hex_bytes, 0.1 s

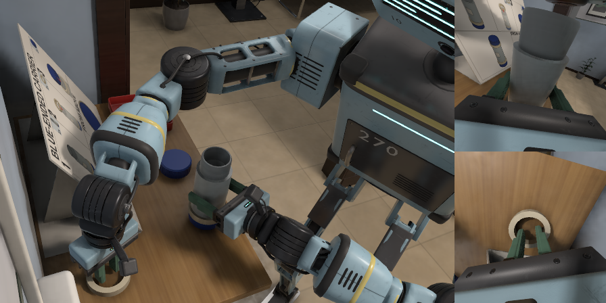R -111 757 431, 0 100 0, -64 0 -77, 22. L 65 692 600, -73 17 66, 67 0 74, 71. Camera 782, 11 69 72, 99 -15 0

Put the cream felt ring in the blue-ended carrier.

800800800800800800CBF800800800800800800709
